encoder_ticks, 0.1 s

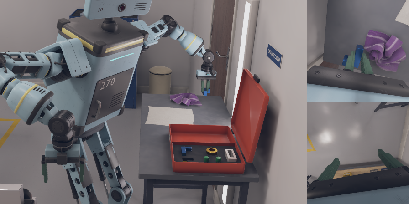R joints 43 107 -54 124 -92 59 -105, 275 -502 118, -1 -1 -100, 78 62 -1, 110. L joints 62 105 -85 78 -66 54 -86, 197 749 76, 1 -1 -100, -78 -63 0, 17. Torso joints 471. Base. Camera 1173 -1378 887, -50 79 -36, 84 54 4
2542,3266,1434,3459,999,2723,851,110,2748,3244,1077,2930,1298,2665,1070,17,471,0,0,2048

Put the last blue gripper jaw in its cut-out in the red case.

2543,3267,1436,3460,1001,2723,851,110,2762,3297,1129,3072,1221,2692,1192,0,470,0,0,2048
